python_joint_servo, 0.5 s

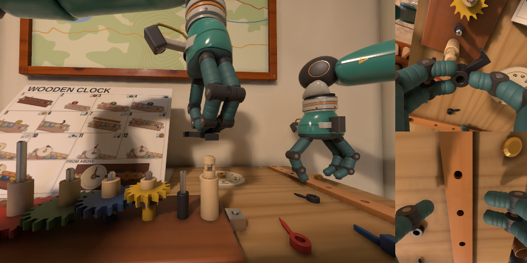R joints 84 74 -62 99 -84 94 -46, 478 -300 25, 1 0 -100, 0 -100 0, 53, tips 0 -39 138, 12 31 131, -12 31 131. L joints 111 34 -64 96 105 -100 -75, 388 -30 125, 1 0 -100, 96 28 1, 11, tips 0 16 129, 12 -12 131, -12 -12 131. Torso joints 474. Base. Camera 197 -6 122, 100 -6 2, -6 -100 0
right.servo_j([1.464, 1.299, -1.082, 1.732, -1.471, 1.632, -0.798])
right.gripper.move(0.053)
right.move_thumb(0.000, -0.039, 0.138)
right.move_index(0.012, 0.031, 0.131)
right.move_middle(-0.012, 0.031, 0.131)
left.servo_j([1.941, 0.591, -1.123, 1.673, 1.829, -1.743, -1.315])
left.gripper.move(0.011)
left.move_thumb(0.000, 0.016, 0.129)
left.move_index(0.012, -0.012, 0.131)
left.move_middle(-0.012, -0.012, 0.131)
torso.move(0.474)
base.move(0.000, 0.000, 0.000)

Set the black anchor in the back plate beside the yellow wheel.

right.servo_j([1.462, 1.298, -1.084, 1.732, -1.472, 1.632, -0.797])
right.gripper.move(0.045)
right.move_thumb(0.000, -0.032, 0.130)
right.move_index(0.012, 0.030, 0.130)
right.move_middle(-0.012, 0.030, 0.131)
left.servo_j([1.853, 0.679, -1.128, 1.831, 1.808, -1.709, -1.573])
left.gripper.move(0.000)
left.move_thumb(0.000, 0.013, 0.128)
left.move_index(0.012, -0.009, 0.130)
left.move_middle(-0.012, -0.009, 0.129)
